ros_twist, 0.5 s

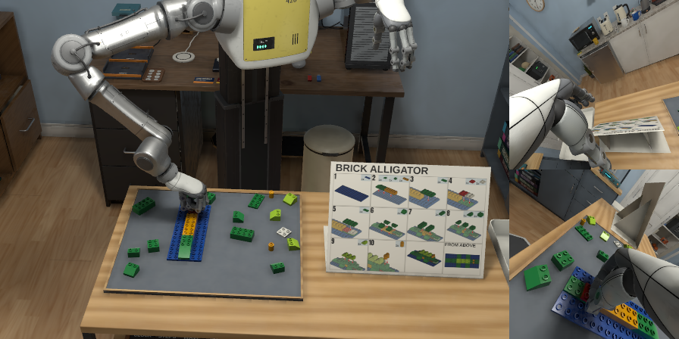R 371 -359 31, 0 0 -100, 45 90 0, 0, tips 19 45 120, 21 55 120, 7 47 75, -11 44 66. L 576 98 552, 0 0 -100, -100 0 0, 104, tips 9 10 133, 25 -112 135, 6 -113 135, -11 -113 131. Base. Camera 1781 -710 1222, -76 29 -58, 36 93 1

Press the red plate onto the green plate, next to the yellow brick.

right_twist: {linear: {x: 0.007, y: -0.005, z: 0.063}, angular: {x: 0.00, y: 0.00, z: 0.00}}
right_gripper: {position: 0.000}
right_thumb: {thumb_x: -0.002, thumb_y: -0.014, thumb_z: 0.006}
right_index: {index_x: -0.002, index_y: 0.013, index_z: 0.008}
right_middle: {middle_x: 0.000, middle_y: 0.000, middle_z: -0.001}
right_ring: {ring_x: 0.000, ring_y: 0.000, ring_z: -0.003}
left_twist: {linear: {x: 0.001, y: -0.003, z: 0.000}, angular: {x: 0.00, y: 0.00, z: 0.00}}
left_gripper: {position: 0.104}
left_thumb: {thumb_x: 0.000, thumb_y: 0.000, thumb_z: 0.000}
left_index: {index_x: 0.000, index_y: 0.000, index_z: 0.000}
left_middle: {middle_x: 0.000, middle_y: 0.000, middle_z: 0.000}
left_ring: {ring_x: 0.000, ring_y: 0.000, ring_z: 0.000}
cmd_vel: {linear: {x: 0.000, y: 0.000}, angular: {z: 0.000}}
